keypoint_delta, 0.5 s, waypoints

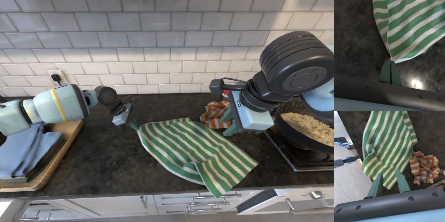R 176 272 238, -7 97 25, 6 -25 97, 33. L -146 454 388, 43 90 1, 0 1 -100, 2. Base. Head 0 42. Camera 1411, 0 67 74, 100 0 0

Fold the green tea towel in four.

R501500500 L504500499500499505500499496 B501502500
